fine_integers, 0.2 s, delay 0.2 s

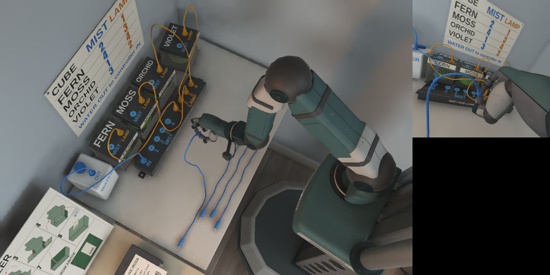R 536 72 154, 38 29 -88, 92 -26 31, 2, tips 18 34 107, 18 57 108, 7 45 63. Base. Camera 253 470 1361, 19 -31 -93, -83 -56 2
53633,7212,15404,23620,19060,7738,222,1761,3358,10708,1838,5685,10816,667,4475,6263,0,0,0

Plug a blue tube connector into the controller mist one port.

59209,13731,13810,26587,17271,11965,0,1977,4961,9776,2221,4193,9815,668,4456,6311,8,0,6
